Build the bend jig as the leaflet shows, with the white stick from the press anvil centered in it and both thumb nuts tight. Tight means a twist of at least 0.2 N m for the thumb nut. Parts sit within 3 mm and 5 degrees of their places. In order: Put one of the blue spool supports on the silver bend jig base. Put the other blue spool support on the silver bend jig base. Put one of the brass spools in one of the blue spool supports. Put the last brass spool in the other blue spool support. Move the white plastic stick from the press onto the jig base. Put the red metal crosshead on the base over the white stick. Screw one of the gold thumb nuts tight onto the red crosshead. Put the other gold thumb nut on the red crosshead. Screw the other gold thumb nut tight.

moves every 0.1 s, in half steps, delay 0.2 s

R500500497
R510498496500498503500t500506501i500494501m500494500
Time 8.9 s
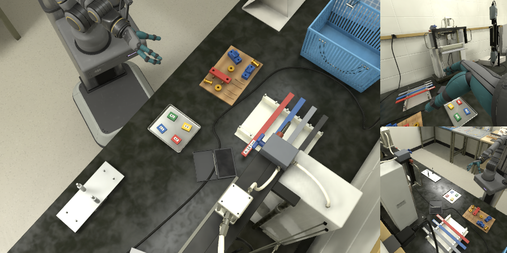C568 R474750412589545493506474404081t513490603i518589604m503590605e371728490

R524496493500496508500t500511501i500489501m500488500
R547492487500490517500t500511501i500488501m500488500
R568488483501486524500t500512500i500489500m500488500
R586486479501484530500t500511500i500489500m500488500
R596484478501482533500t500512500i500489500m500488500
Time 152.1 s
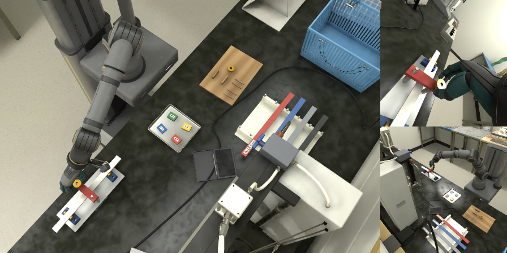C568 R410793315500600500426500433024t513521604i521558605m505558605e453729407

R500502500501454497500
R501502502501410497500m500499499
R499500503499378498500
R498494501498366501500
R499492498496360502500
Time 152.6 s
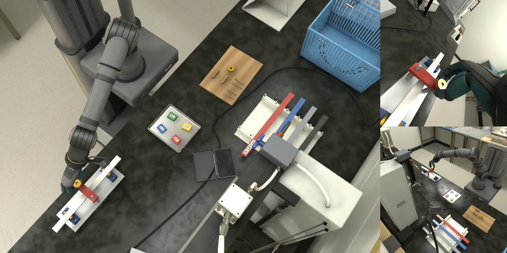C568 R410794315501600502440502420024t513522604i521558605m505558605e448727409

R501490497496356500500t500501500
R503492497494352496500
R503492497493352494500t500499501i499499500m500502501
R501494497495386493500m500501501
R499496498496434495500t501505499i499497499m500499500
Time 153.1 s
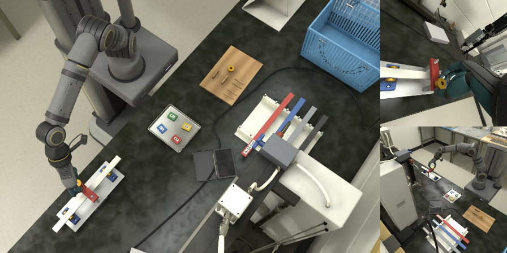C568 R409793316498600503529503404024t513522604i521559605m505558604e430727408

R502498499498506496500t501511498i499495499m500495499
R503500501500568500500t501511497
R504500500500614500500t500508498m500498499
R504500500500636500500t501509497m500498499
R503500501498640501500t502510497i500496499
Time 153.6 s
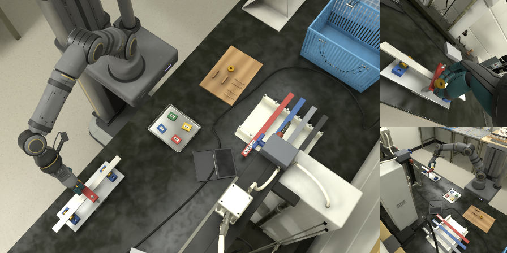C568 R409793315500600500564500423022t513522604i520557605m505556604e424731403

R502500499498636501500m500497499
R503500497496634502500t503511498i499494499m500495499
R503500497496636502500t503510498i499493499
R503498497497640503500e617544459
R500496496498646505500
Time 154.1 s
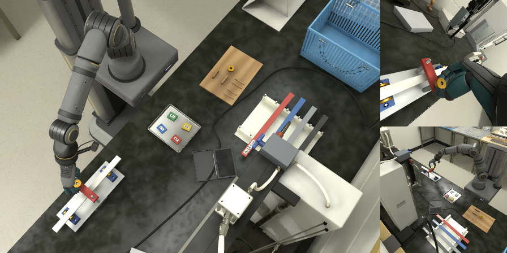C568 R409793316501600502481502402020t512524603i520557605m505557604e439725412

R500494496498650505500
R503496497499650507500
R503498497499630507500t501507498i499497499m500498499
R504498498500588504500t500501500i500501500m500500499
R502498499499528503500t501500500i500502500m500501500
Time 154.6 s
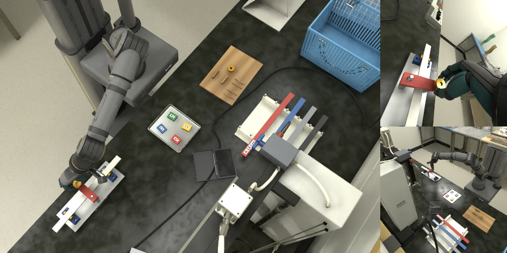C568 R410793315502600501405502469020t512523604i520555605m505555604e458737400

R500498500501456502500t502499500i500502500m500501500
R500498500500402500500m500501500
R501500502500370500500i500501500
R501502502500358500500
R503504503498354501500m500499500
